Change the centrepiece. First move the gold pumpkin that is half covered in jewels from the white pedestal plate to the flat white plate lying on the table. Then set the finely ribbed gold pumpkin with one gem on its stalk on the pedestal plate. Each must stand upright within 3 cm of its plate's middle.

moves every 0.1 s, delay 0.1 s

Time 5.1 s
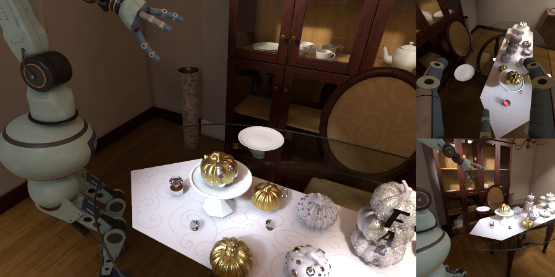C533 R470550467584552487461543419142t500418647i571541647m429541647e336494496

hold
R503502506499497501500
R507505516498493503500
R515509522496490505500
R522513523494489506500
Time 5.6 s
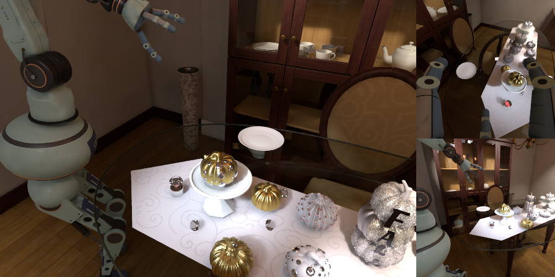C533 R474552473583555492466539414142t500418647i571541647m429541647e340492493

R528519514492489509500
R533524500491491510500
R535526487490494511500
R532527476489496511500
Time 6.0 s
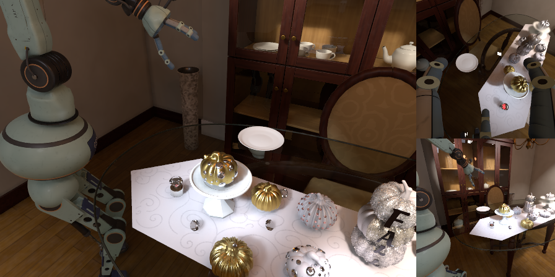C533 R487562474575566495473522406142t500418647i571541647m429541647e360489489

R527526467490498510500
R523525462490499510500
R519524460491500510500
R516524457491500510500
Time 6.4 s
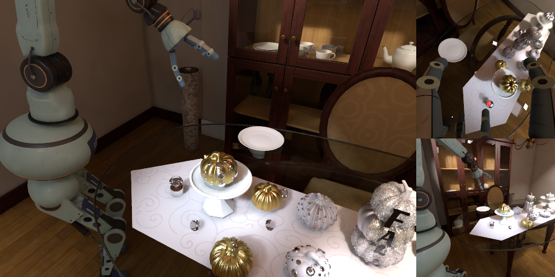C533 R497574458563576486474504404142t500418647i571541647m429541647e380491486

R512524456492501509500
R509523456492501509500
R507523455492501509500
R505525456493502509500
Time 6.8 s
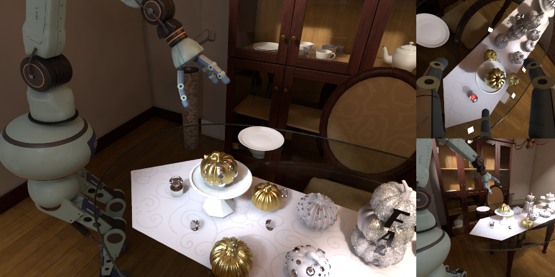C533 R501584438551583477474489404142t500418647i571541647m429541647e395495480

R504527457494502508500
R503529458494501508500
R502531463495501507500
R502533470496501505500
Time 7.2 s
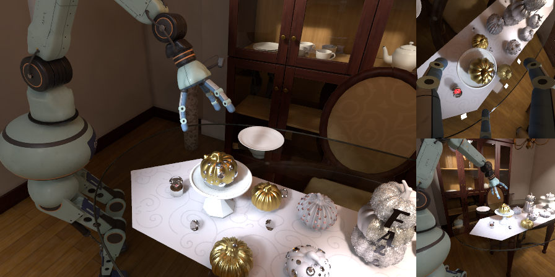C533 R502597420540586469474479406142t500418647i571541647m429541647e407502472

R502530478497501503500
R503525487498501502500
R502516494
R500507499
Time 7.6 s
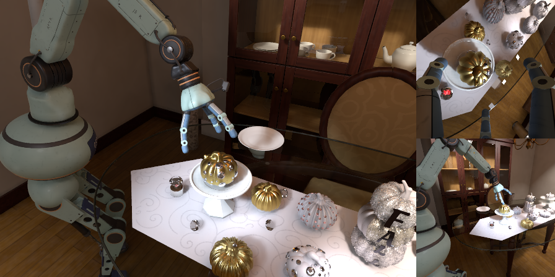C533 R503608413537587466474475407142t500418647i571541647m429541647e415507468

hold
hold
R501501500
R503510500501499501500
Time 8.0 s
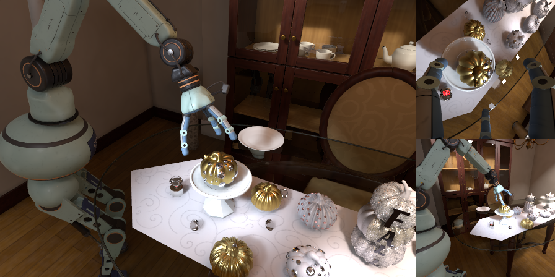C533 R503608413537587466474475407142t500418647i571541647m429541647e415507468

R505521500502499502500
R508532499502499503500
R509536499503499503500
R508534498
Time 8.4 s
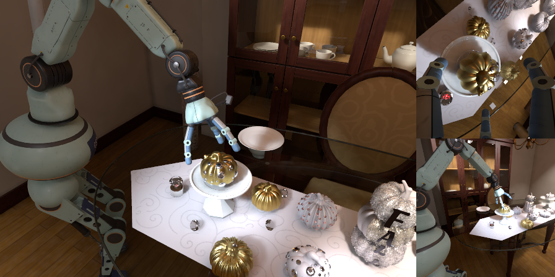C533 R506621413534589470476477406142t500418647i571541647m429541647e422514464

R506528497
R503522498
R502515499
R502507499
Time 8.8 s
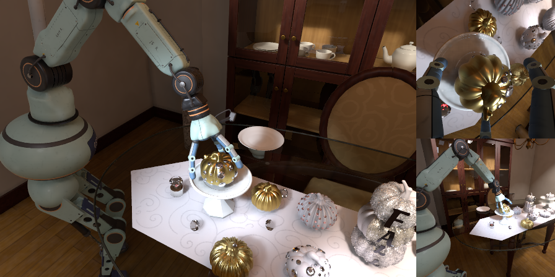C533 R508631412534589470476478406142t500418647i571541647m429541647e427519462

hold
R500500500
hold
Rt500505500i495497500m505497500
Rt500512500i490494500m510494500
Ri490494500m510494500
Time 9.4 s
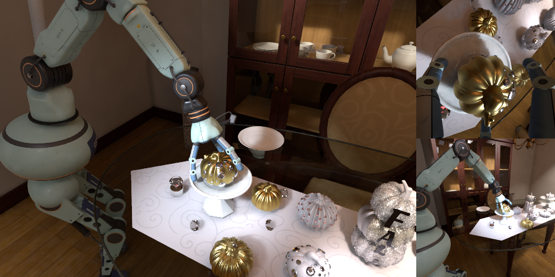C533 R508631412534589470476478406136t500423647i566538647m434538647e427520461

Rt500510499i491495499m509495499
Rt500507500i491495500m509495500
Rt500506500i490495500m510495500
Rt500505500i490494500m510494500
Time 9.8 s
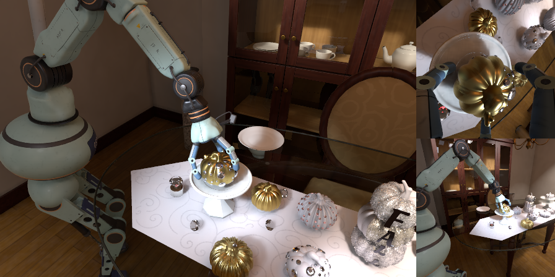C533 R508631412534589470476478406112t500435647i554531647m445532647e427520461

Rt500506500i490494500m499501500
Rt500507500i501501500
Rt500499500i498500500m503500500
Rt500507501i485491500m518490500
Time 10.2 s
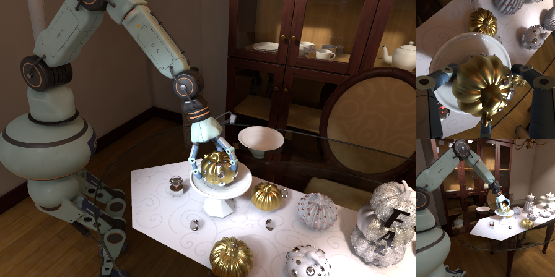C533 R508631412534589470476478406107t500439647i552531647m445532647e427520461

Rt500518500i469481495m532481496
Rt500529498i460477491m540477492
Rm539479492
R500499500i462480491m538480492
R501494502
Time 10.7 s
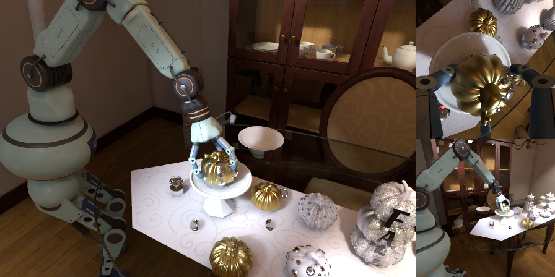C533 R508631412534589470476478405102t500439647i550527647m448529647e427520461

R503488506i463479491m539480492
R507485515500499500500
R512485524
R518490534500497500500
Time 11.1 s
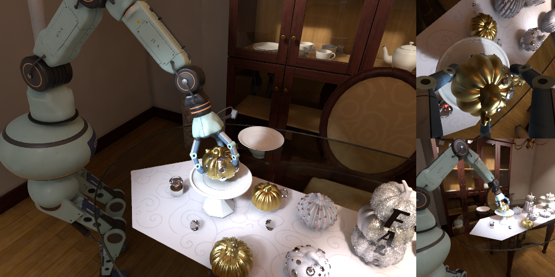C533 R510626416534589471477478405102t500440647i550527647m448529647e426517465

R522496542500495500500
R523500545500494500500
R523503546500493500500
R523505546500491500500
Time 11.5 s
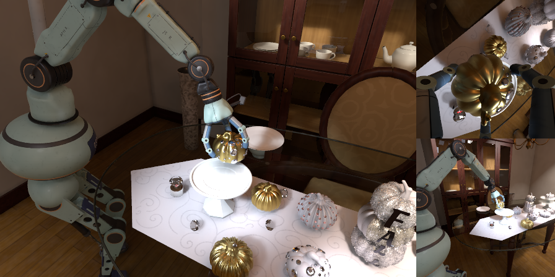C533 R520625434536589473484477404102t500439647i550527647m448529647e430519473

R523506546500490500500
R523508546501490500500
R523509545501490500500
R523509545500490499500
